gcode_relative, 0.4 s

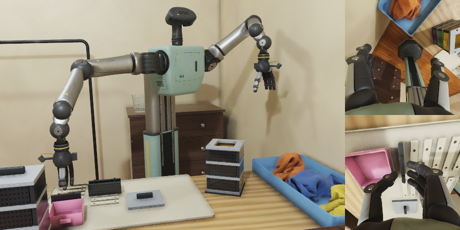R 140 -770 110, 0 1 -100, -83 56 0, 20, tips 0 -19 145, 23 18 147, 0 18 147, -23 18 146. L 482 202 445, 0 0 -100, 0 -100 0, 126, tips 0 76 145, 23 -74 147, 0 -74 147, -23 -74 147. Base. Camera 1373 -1314 607, -71 68 -17, 69 72 -3

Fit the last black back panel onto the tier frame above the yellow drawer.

T1 G91 G1 X-0.9 Y-1.1 Z-7.2 A0.0 B0.0 C0.0 S19.5
